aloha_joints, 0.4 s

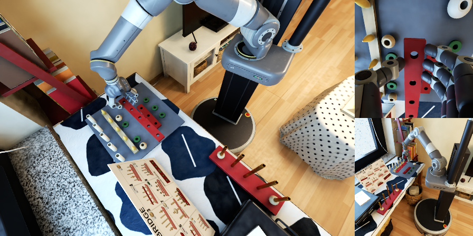R joints 42 51 -1 79 -15 58 134, 541 -439 122, -1 -1 -100, -98 21 1, 32, tips 0 -28 175, 30 26 178, 0 27 178, -30 27 178. Torso joints 786. Base. Camera 792 99 831, -39 -30 -87, -55 83 -4
[0.726, 0.896, -0.014, 1.381, -0.269, 1.012, 2.345, 0.21, 0.000, -0.028, 0.175, 0.030, 0.026, 0.178, 0.000, 0.027, 0.178, -0.030, 0.027, 0.178, 0.786, 0.000, 0.000, 0.000]

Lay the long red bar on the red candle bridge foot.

[0.621, 0.711, -0.006, 1.630, -0.255, 0.958, 2.472, 0.11, 0.000, -0.001, 0.164, 0.030, 0.011, 0.174, 0.000, 0.012, 0.173, -0.030, 0.011, 0.173, 0.786, 0.000, 0.000, 0.000]
